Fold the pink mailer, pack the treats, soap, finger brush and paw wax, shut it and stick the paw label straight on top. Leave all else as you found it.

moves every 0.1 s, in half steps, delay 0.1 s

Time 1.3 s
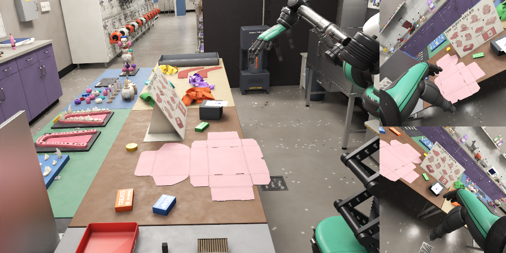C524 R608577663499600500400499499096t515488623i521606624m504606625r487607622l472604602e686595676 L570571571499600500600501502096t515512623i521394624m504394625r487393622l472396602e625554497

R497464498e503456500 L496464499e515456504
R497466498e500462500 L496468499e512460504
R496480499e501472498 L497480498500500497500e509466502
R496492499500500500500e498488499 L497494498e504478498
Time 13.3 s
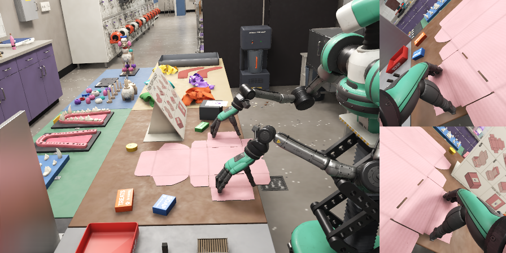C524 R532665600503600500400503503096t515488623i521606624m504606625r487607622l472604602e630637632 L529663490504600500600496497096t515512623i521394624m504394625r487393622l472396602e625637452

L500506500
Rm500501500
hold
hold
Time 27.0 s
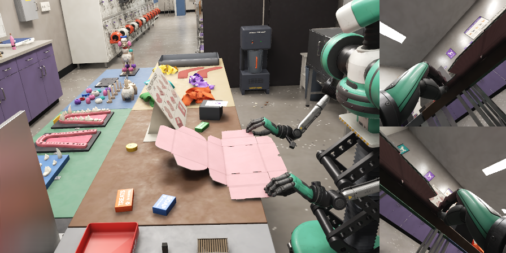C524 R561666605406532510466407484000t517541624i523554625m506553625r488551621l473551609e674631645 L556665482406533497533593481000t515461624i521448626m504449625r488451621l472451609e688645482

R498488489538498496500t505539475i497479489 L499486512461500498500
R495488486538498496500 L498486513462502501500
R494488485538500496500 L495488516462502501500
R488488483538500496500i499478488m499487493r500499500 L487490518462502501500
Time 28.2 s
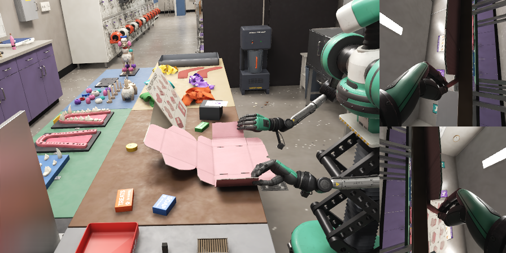C524 R549659600407518532464445425000t514539624i520552624m505552624r488551622l473551609e671633644 L545657488405519476531555422000t514462624i521449625m504449625r488450621l472451609e681647472

R470500480534500495500m501491496 L470498523467500500500i498523488m500507496
R481504488508500496500 L480502513491500498500
R494508498482500497500 L493506502518500496500
R502512507467500497500 L501508496532500497500
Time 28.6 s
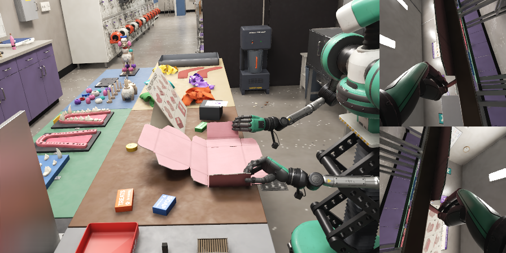C524 R543658598407513535463460416000t514539624i520552624m503553625r487551622l473551609e669637640 L539656490405513472531540413000t514462624i520449625m504448625r488450621l472451609e675648469

R504512508464500498500 L502508494537500498500
R504512508463500499500 L502510494538500496500
R502512507463500499500 L502510494538500496500t507459476
R502512507462500497500 L502510491538498496500
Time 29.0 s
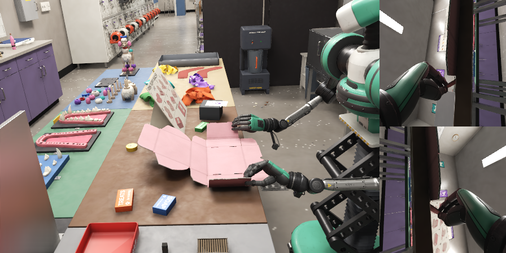C524 R543660601407519530464441427000t514539624i520552624m503553625r487551622l473551609e666635643 L539658488405520477530558425000t514462624i520449625m503448625r487450621l472451609e675648471

R502512507462500497500 L502510491537498498500
R504512508464500498500 L502510491535500497500
R505510506466500499500 L502510494532500497500
R505508504477500497500 L502508497522500497500
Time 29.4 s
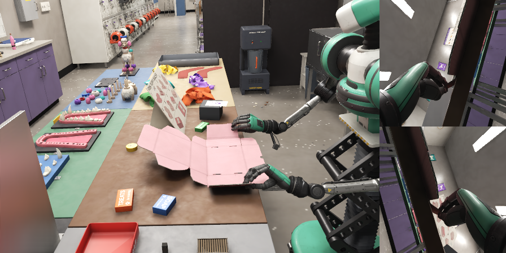C524 R543661603406525525465426443000t514540624i520553624m503553625r487551622l473551609e664634644 L539659486405526483531574440000t514461624i520449625m503448625r488450621l472451609e674649474

R503506500
hold
hold
Rt506532483i500484493m501494497 Lt505468484i499519491m501505498r501503499
Rt502512496i500495498m500498499r500499500 Lt502488496i500507497m500502499r500501500
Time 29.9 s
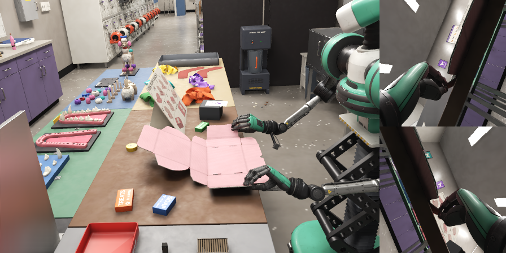C524 R543662604407527523465422448000t514540623i520553624m503553625r487551622l473551609e664634644 L539660485405527485531578445000t514461624i520448626m503448625r488450621l472451609e674649475

Rt500499500i499501500m500501500r500501500 L502502504t500501500i500499500m500499500r500499500
Rt499499500m500502500r500502500l500502500 Lt500501500i500499500m500499500l500498500
Rt500499499i499502500m500502500r500502500l500503500 Lt500501500i500498500m500498500r500498500l500497500
Rt500499499i500503500m500503500r500503500l500504500 Lt500501499i500497500m500497500r500497500l500496500
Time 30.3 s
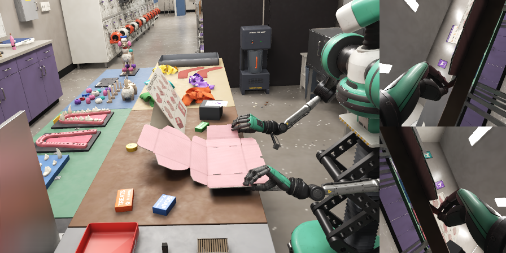C524 R543662604407528523464422448002t514537624i520554625m503553625r487552622l473551609e664634644 L539660486405528485532578446002t514464624i520447626m503447625r488449621l472450609e674649475

Rt501496499i500507500m500507500r500507500l500506500 Lt501504499i500492500m500493500r500492500l499494500
Rt501491500i500510500m500510500r500511500l500513500 Lt501511500i500488500m500488501r500489500l501487500
Rt501492501i501508501r500511500 Lt501514501i500484500m500485501r500484500l500483500
Rt500495501m501505501l500509500 Lt500517501i500483500m500482501r500482501l500479500
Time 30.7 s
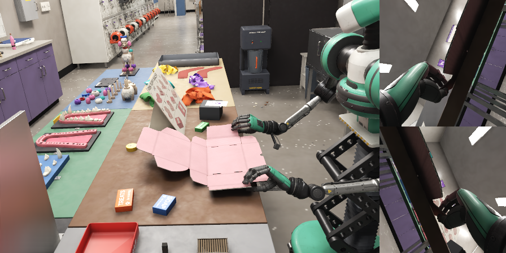C524 R543662603407528523464422449012t515533623i520560625m503560624r487558622l473559609e665634644 L539660486405528485532578446013t514468624i520440626m503440625r488442621l472443609e674649475

Lt500517500i500482500m500484500r500481501l499482501
Lt500518500i500482500m501482500r500480500l500479499
Lt501521500i500482500m501482500r500480500l500481497
Lt502528499i500483500m500481500r500480500l501483495
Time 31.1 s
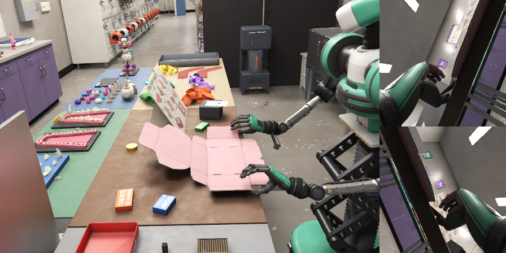C524 R543662603407528523464422449022t515528624i521565626m504565625r487565622l473567609e665634644 L539660486405528485532578446046t514483624i521421626m503422626r488423622l471421610e674649475

Lt503532495i500486499m500485499r500485500l501488495
Lt505531493
Lt507529492
L499516494502498497500t509528493i500499500
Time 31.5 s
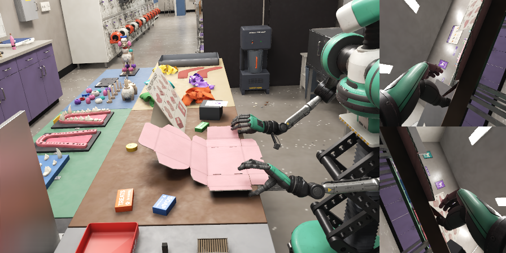C524 R544662604407528523464422449022t515528624i521565626m504565625r487566622l473567609e665634644 L539658486405527485531578445080t510495625i521400625m504400625r487399622l472400605e674649475

L502516494t508528492
Lt510528492
Lt511528492
Lt512528492
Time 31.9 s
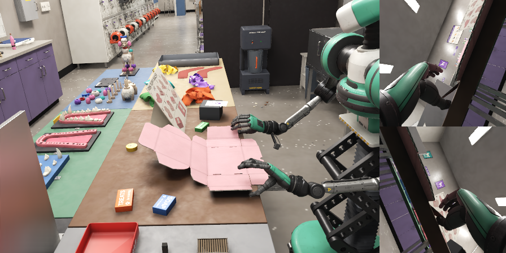C524 R543662604407528523464422449022t515528624i521565626m504565625r487566622l473567609e665634644 L539658486405527485531578445084t510498625i521398625m504399625r487398622l472399604e674649475

hold
Lt510529491
Lt508529490
Lt507530490
Lt505530489
hold
L500522493t506530489
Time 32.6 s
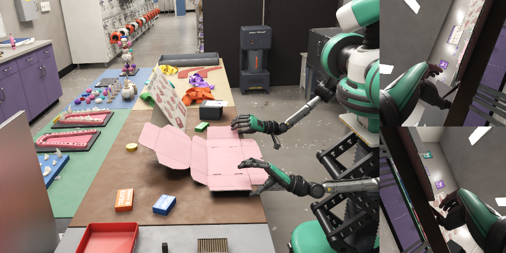C524 R544662604407528523464422449022t515528624i521565626m504565625r487566622l473567609e665634644 L539657487405526485530578445086t508500624i521399625m504399625r487398622l472399604e674649475

Lt507530489
R501500498 L504520491505498494500t508530489
R521500499 L527516488515496486500t508531488
R544500501 L550510488527496481500
R557502501494500501500e539482512 L556504490535494477500t509530488
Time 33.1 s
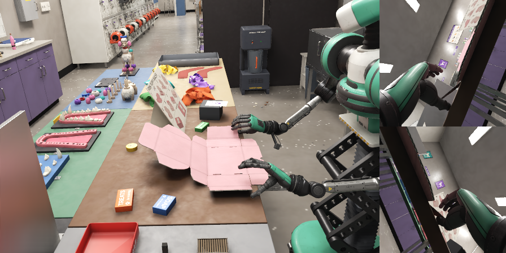C524 R545662604407528523464422449022t515528624i521565626m504565625r487566622l473568609e666633644 L540657486405529485532579447089t504502624i521399625m504399625r487398622l472399604e676649475

R554502501489500502500 L545500494538494476500t511529489
R543506500483498499500 L528494496540494477500t509516494
R531506499480496500500 L513480500537494481500t504486508
R525508497480496500500 L506480499535494481500t504480510
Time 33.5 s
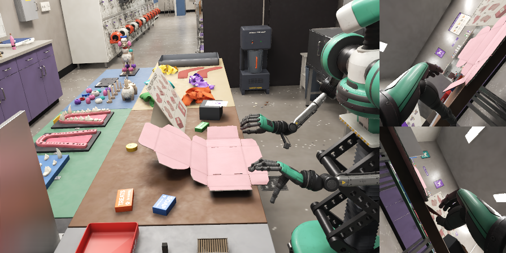C524 R556663603407530520464419454022t515528624i521565626m504565625r487566622l473568609e672630647 L549657485412546491546583468096t513530613i521399625m504399625r487398622l472399604e686645474

R521508496480496500500 L502478501533494480500t503482508
R519508495480496500500 L500478500533496480500t500491503
R516508495480498500500 L496476502533496477500
R516508495480498500500 L491474506528500473500
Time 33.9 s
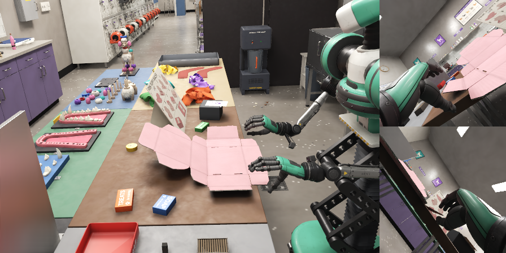C524 R560664602406532512466413465022t515528624i521565626m504565625r487566622l473568609e673628648 L550653485419559501559580490096t516510624i521399625m504399625r487398622l472399604e687644473

R515508496480496500500 L484468511522506471500
R515506496479496501500 L478466516510514470500
R514506495479496501500 L475466519500520470500
R514508495478496499500 L473470522492524471500
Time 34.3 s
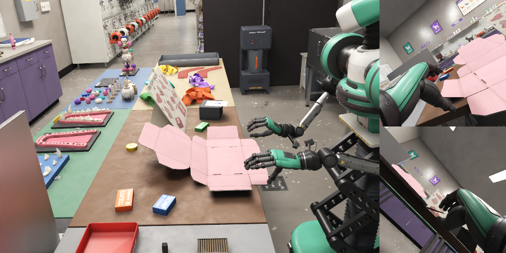C524 R563666601406533506466409477022t515528624i521565626m504565625r487566622l473568609e674628648 L548648488433573513573568499095t515509624i521399625m504399625r487398622l472399604e680645464

R514508495480496500500 L471472521488526473500
R515508496480498500500 L470476523485528476500
R514508495480496500500 L472478524484528478500
R514508495478496499500 L472484527482530481500
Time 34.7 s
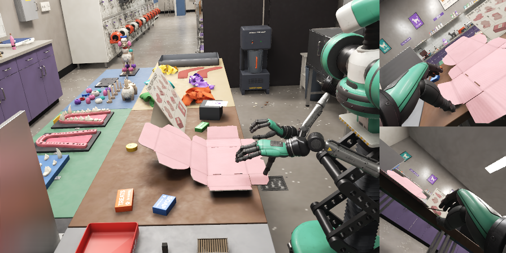C524 R566667600406533499467406489022t515528624i521565626m504565625r487566622l473568609e674629647 L543643493450585517583553481095t515509624i521399625m504399625r487398622l472399604e661640445

R514508495480496500500 L473488529482532484500
R516510492480496500500 L473494529485534486500
R517510491480494500500 L473500529486534489500
R516514485482492501500 L474506531486536492500
